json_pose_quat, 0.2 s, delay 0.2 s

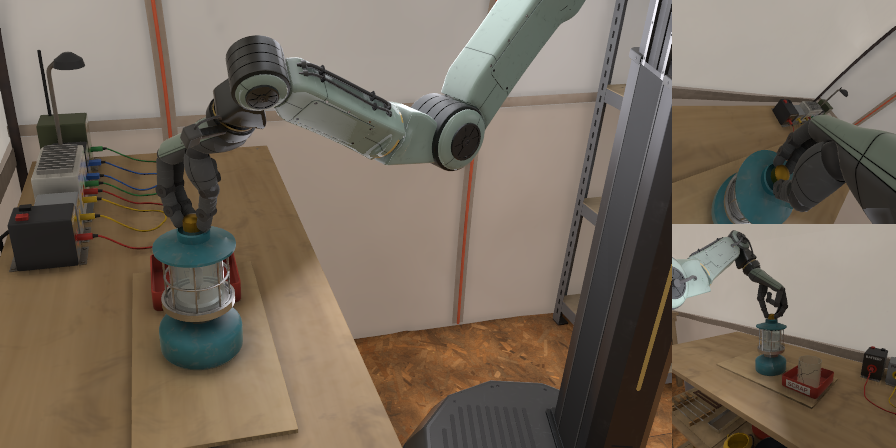R 651 299 238, 0 0 -100, 79 -62 0, 17, tips 15 38 148, 32 73 149, 8 75 150, -13 51 68. Base. Camera 406 1183 698, 4 -89 -46, -100 -6 2
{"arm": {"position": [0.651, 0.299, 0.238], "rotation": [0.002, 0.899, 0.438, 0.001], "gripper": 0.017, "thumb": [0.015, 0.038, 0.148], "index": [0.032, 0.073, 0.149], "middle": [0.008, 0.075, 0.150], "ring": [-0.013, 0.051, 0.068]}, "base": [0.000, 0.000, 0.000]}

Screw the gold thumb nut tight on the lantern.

{"arm": {"position": [0.650, 0.299, 0.238], "rotation": [0.000, 0.900, 0.435, -0.001], "gripper": 0.024, "thumb": [0.016, 0.034, 0.148], "index": [0.031, 0.078, 0.150], "middle": [0.008, 0.079, 0.150]}}
